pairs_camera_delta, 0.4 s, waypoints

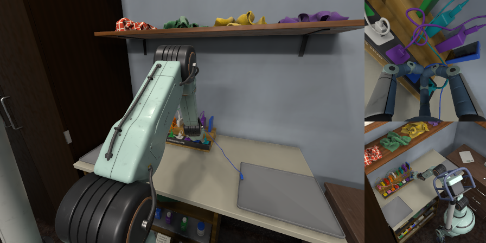R 91 81 990, 17 22 96, 97 -22 -13, 0, tips 0 -11 134, 1 2 131, -10 3 130. Base. Camera 551, 0 -92 -40

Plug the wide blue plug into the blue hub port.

thumb thumb_x=+0 thumb_y=+7 thumb_z=-5 index index_x=-6 index_y=-5 index_z=-3 middle middle_x=+5 middle_y=-1 middle_z=-2 | base forward=+0 left=+0 turn_left=+0.0
